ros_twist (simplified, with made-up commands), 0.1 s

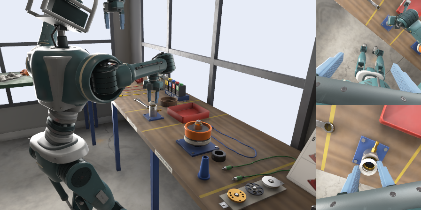R 539 -22 108, -1 1 -100, 19 -98 -1, 39. L 397 124 530, 0 0 -100, 0 -100 0, 110. Base. Camera -443 -896 568, 71 61 -35, 65 -76 0

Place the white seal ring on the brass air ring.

right_twist: {linear: {x: -0.001, y: -0.011, z: -0.014}, angular: {x: -0.05, y: -0.08, z: 0.01}}
right_gripper: {position: 0.035}
left_twist: {linear: {x: 0.000, y: 0.000, z: 0.000}, angular: {x: 0.00, y: 0.00, z: 0.00}}
left_gripper: {position: 0.110}
cmd_vel: {linear: {x: 0.000, y: 0.000}, angular: {z: 0.00}}
